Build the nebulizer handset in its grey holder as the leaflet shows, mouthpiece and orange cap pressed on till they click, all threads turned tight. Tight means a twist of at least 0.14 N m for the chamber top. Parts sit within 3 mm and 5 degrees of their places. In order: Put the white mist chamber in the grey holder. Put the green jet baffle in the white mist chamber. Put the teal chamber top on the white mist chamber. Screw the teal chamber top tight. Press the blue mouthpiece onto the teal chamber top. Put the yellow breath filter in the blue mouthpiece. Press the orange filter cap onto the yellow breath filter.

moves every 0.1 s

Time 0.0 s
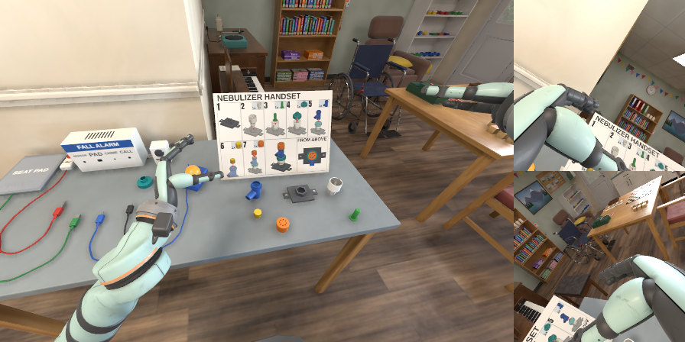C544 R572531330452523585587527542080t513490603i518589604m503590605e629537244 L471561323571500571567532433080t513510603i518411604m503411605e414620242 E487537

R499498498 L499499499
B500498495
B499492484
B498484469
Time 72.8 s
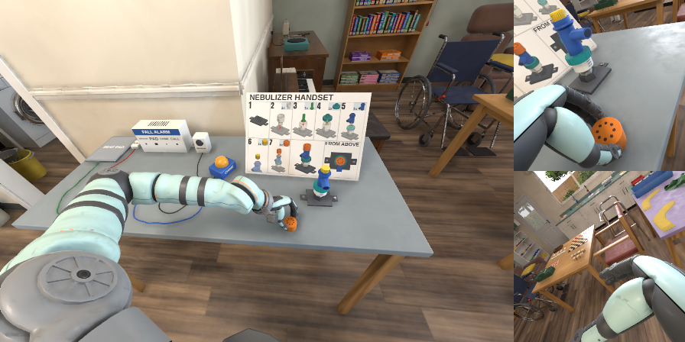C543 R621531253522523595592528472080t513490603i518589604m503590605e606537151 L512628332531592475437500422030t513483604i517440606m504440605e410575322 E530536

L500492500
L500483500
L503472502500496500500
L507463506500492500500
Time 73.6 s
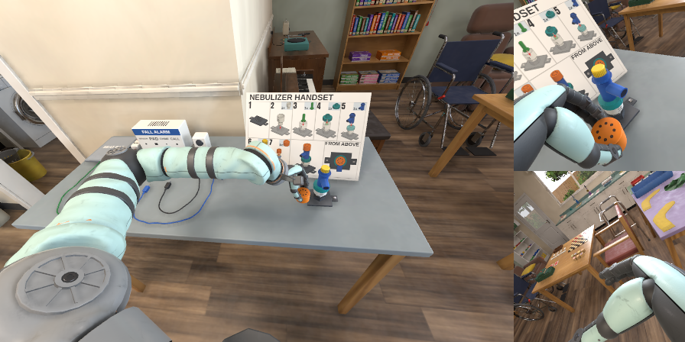C543 R621531253522523595592528472080t513490603i518589604m503590605e606537150 L522602341537591483460500409030t513483604i517440606m504440605e419566328 E530536

L526468524500485500500
L527470525500485500500
L527474525501486499500
L525479523501488499500t501476493m500506498
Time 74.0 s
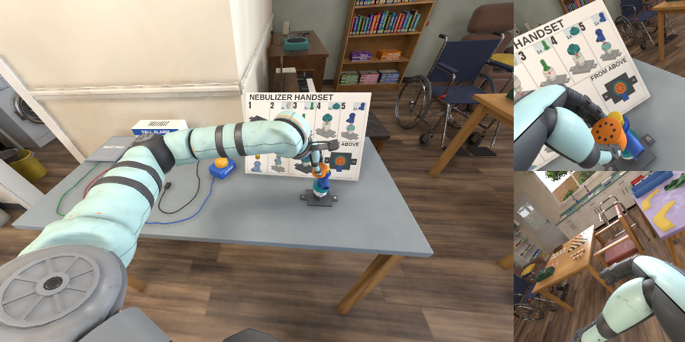C543 R621531253522523595592528472080t513490603i518589604m503590605e606537150 L532592351540591490478499402030t513483604i517440606m504440605e435562333 E530536

L519489518500493500500
L512499512501497500500
L505502506
hold
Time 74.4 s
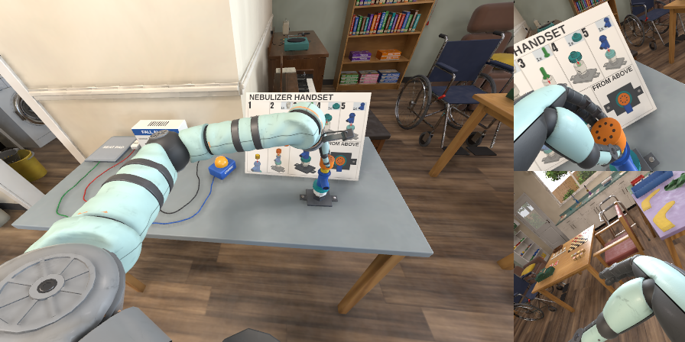C543 R621531253522523595592528472080t513490603i518589604m503590605e605537150 L539590358540591493485500401030t512483604i517440606m503440605e443561334 E530536

hold
hold
L499501500499500501500t503472491i500520494m500508498
L499503501497500502500t504463484i500526490m500512496
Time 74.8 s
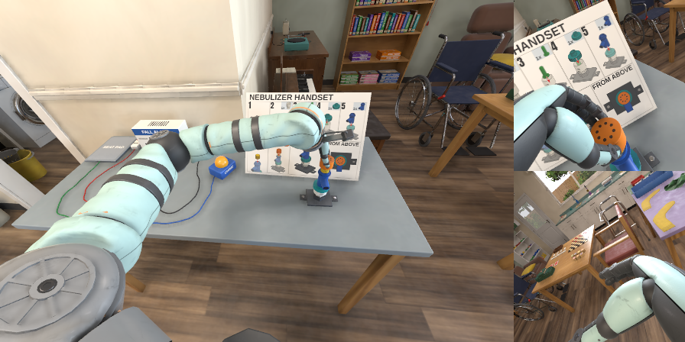C543 R621531253522523595592528472080t513490603i518589604m503590605e606537150 L539590358540591493485499401030t512483604i518440606m503440605e443561334 E530536

L499506500t505462483i499527489
L499507499t506460482i497529488m501515495
L499507499
L499508499
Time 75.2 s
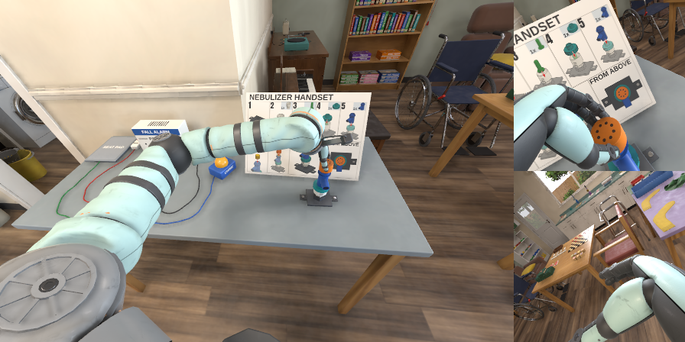C543 R621531253522523595592528472080t513490603i518589604m503590605e606537150 L539594358539592491485497401029t510482604i520441605m504440605e443563334 E530536

L499508500
L499507500i496527489
L499508499500501500500t508461483i496526489m500514495
L498508499500503500500
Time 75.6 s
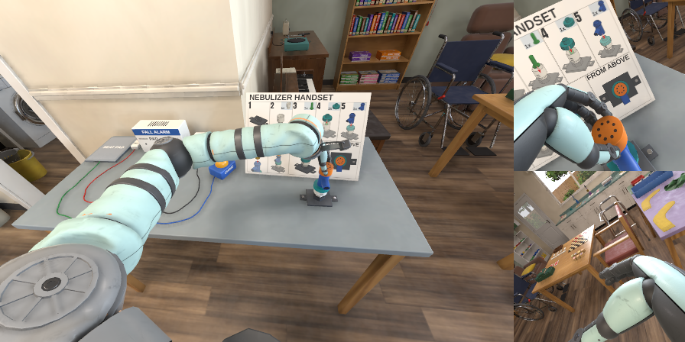C543 R621531253522523595592528472080t513490603i518589604m503590605e606537151 L539598358539592491483497401027t510482604i528443605m504441605e443565334 E530536

L498510500500503500500t508463484i492524490m499513496
L499511501500502500500t509465486m500511497
L500511501500502500500t511467487m501509497
Lt506469488i493523492
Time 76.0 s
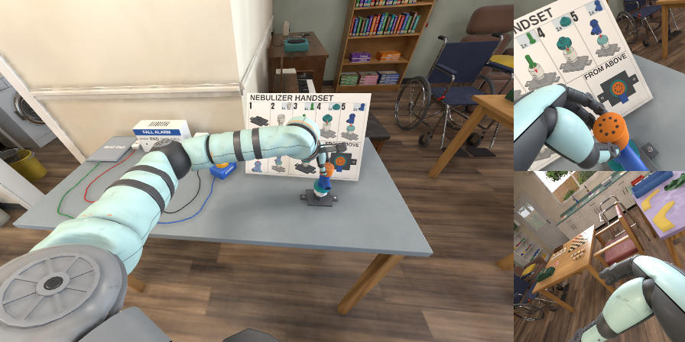C543 R621531253522523595592527472080t513490603i518589604m503590605e606537151 L539599359539592490480498402027t512481604i522440606m503443604e443566335 E530536

Lt505468488m501510497
Lt504466487i495525491
L501508500t503473491i496520494m501508498
L500505500499502501500t501491498i498507498m501503499
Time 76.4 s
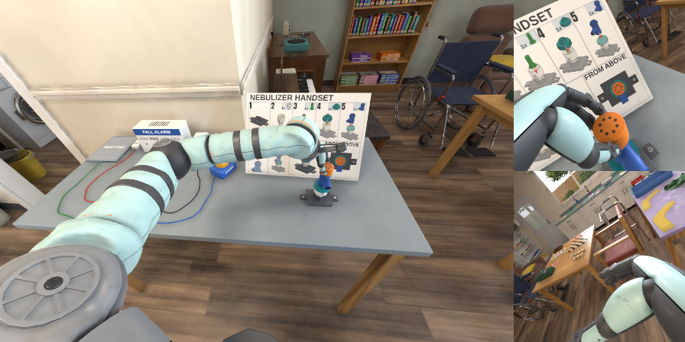C543 R621531253522523595592528472080t513490603i518589604m503590605e606537151 L539599359539592490479498402027t512481604i521439606m502443604e443566334 E530536

L498502500499504501500t500501500i500499500m501499500
L498501500499503500500t500501500i500499500
L499500499t500502500i500499500m500498500
L499498499t500502500i500498500m500497500
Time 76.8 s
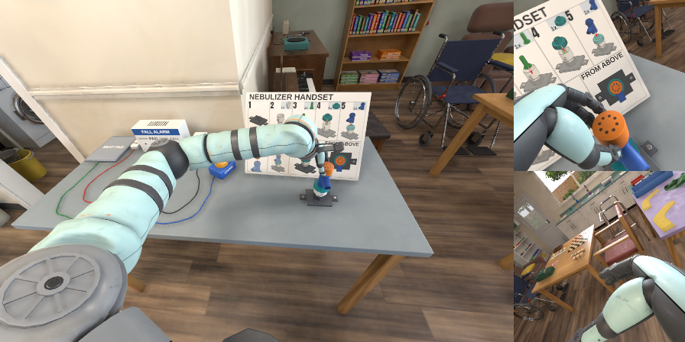C543 R621531253522523595592528472080t513490603i518589604m503590605e606537150 L538599358538592488476497403032t512484604i522437606m503441604e441566333 E530536

Lt500506500i500495500m500494501e500496501
Lt500510500i498491500m500488501
Lt501513500i497487499m500484501
Li497491499
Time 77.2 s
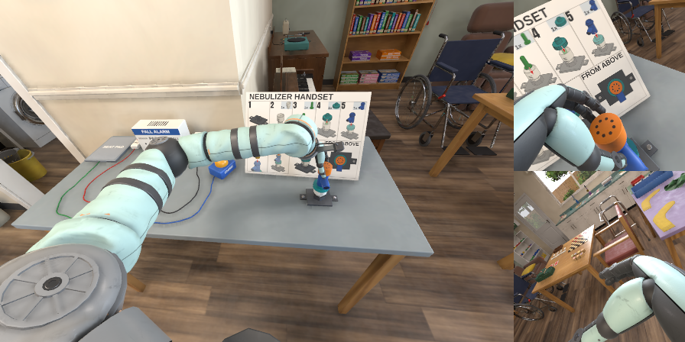C543 R621531252522523595592528472080t513490603i518589604m503590605e606537150 L538599358538592488476497403056t512495604i520425605m503427605e441565334 E530536

Lm501494500
L499498499i499499500
L496492500
L493484501
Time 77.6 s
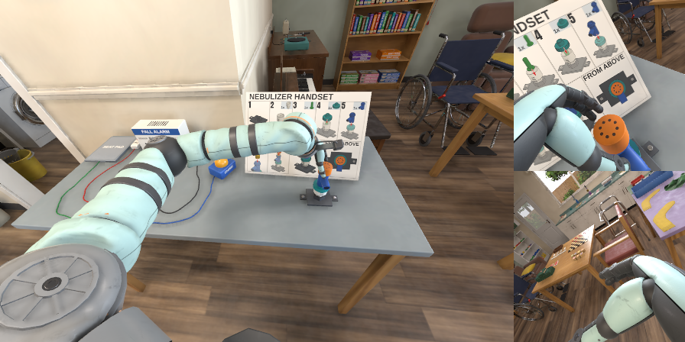C543 R621531252522523595592528472080t513490603i518589604m503590605e605537150 L538597358538592488476497403062t513498604i518423605m504424605e440564334 E530536

L488476500
L482469498501500499500
L479469491501500498500
L477473484501500498500
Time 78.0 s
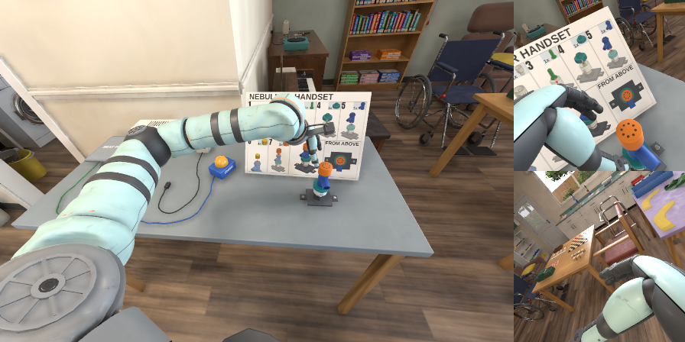C543 R621531252522523595592528472080t513490603i518589604m503590605e606537150 L530584356540591489476499403062t513498604i518423605m504424605e434557334 E530536

L479480483501500498500
L484487485
L491493490
L496497496
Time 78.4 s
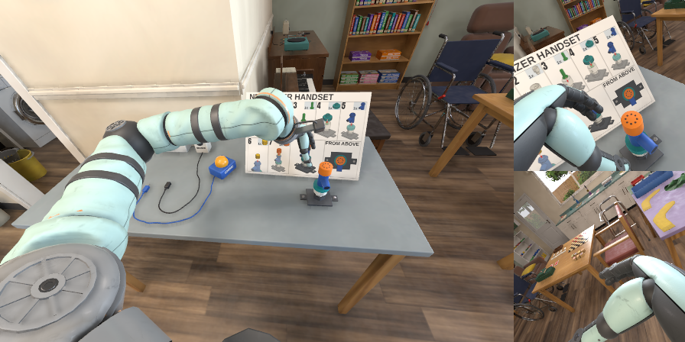C543 R621531253522523595592528472080t513490603i518589604m503590605e606537150 L525580350541591490476500403062t513498604i518423605m504424605e427553333 E530536

hold
hold
L499498499
hold
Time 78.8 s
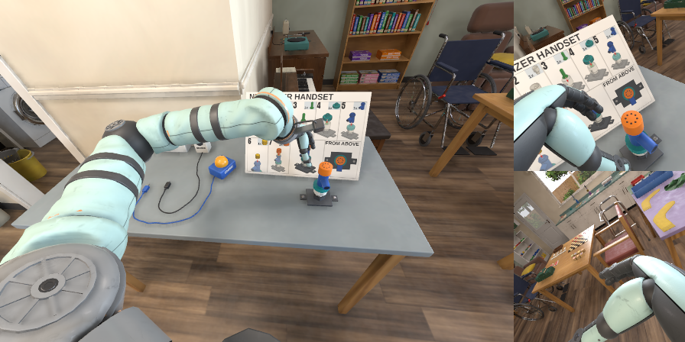C543 R621531253522523595592528472080t513490603i518589604m503590605e606537150 L524580350541591490476500403062t513498604i518423605m504424605e426553332 E530536

hold
hold
hold
hold
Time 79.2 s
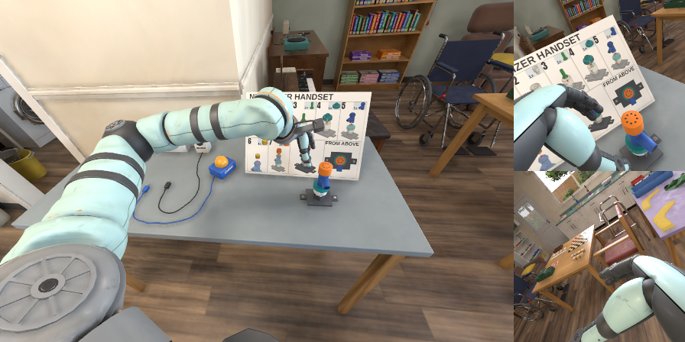C543 R621531253522523595592528472080t513490603i518589604m503590605e606537150 L524580350541591490476500403062t513498604i518423605m504424605e426553332 E530536

hold
hold
hold
hold
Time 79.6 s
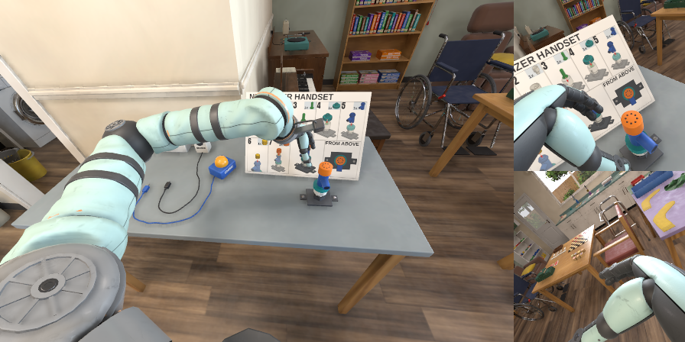C543 R621531253522523595592528472080t513490603i518589604m503590605e606537150 L524580350541591490476500403062t513498604i518423605m504424605e426553332 E530536

done
